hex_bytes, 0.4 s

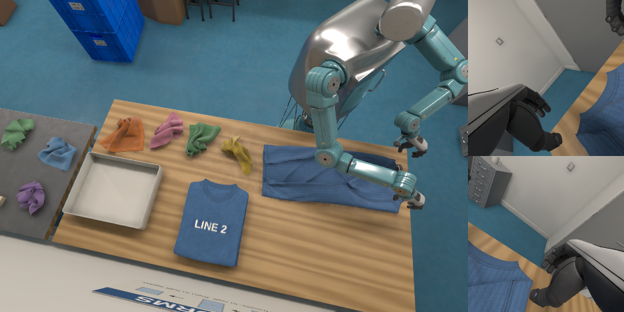R 721 1092 218, 3 100 -1, 92 -3 -39, 44, tips 15 17 124, 21 77 125, 4 76 126. L 805 1100 449, 7 100 -4, -92 8 38, 44, tips 15 -17 124, 21 -76 126, 4 -77 126. Base. Camera 1982, -1 93 37, 100 1 0

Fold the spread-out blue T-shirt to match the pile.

82996C9A286680A6988A480080080080080080080080080095B85093E71E7DC6908A1800800800800800800800800800800800800
